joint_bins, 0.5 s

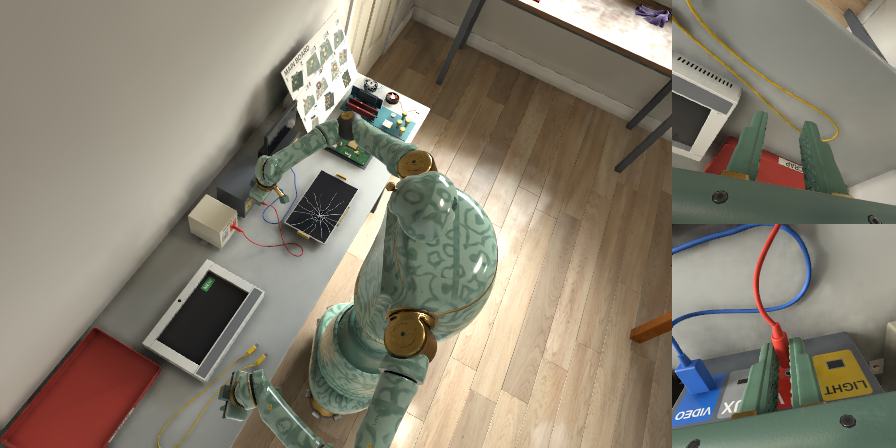R joints 66 49 -79 94 90 -92 94, 498 -291 53, 13 -6 -99, 35 94 -1, 11. L joints 61 76 -68 115 87 -80 65, 454 383 142, 34 0 -94, 0 100 0, 29. Torso joints 367. Base. Camera 351 618 1525, -7 -51 -86, -98 -12 15

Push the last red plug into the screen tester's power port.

127 134 127 143 127 125 139 0 127 131 128 131 127 130 128 68 128 129 128 128
